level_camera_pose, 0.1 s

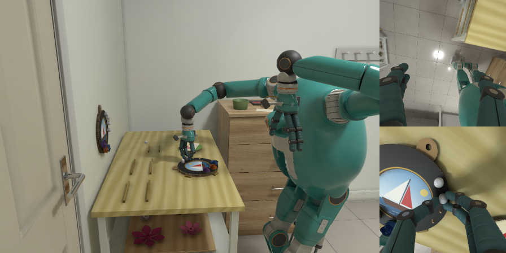R -10 586 1439, 0 100 0, -61 0 79, 7, tips 0 -14 145, 12 13 147, -12 8 146. L 294 305 901, 1 100 0, -22 0 98, 126, tips 0 75 145, 12 -74 147, -12 -74 147. Base. Camera 619, 0 28 96, 100 0 0
R497646610500600500439500579007t500500500i500500500m500500500 L574576475501600500478500598126t500500500i500500500m500500500 B500500500

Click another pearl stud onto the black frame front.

R497647610500600500439500579000t500507497i500493497m500496498
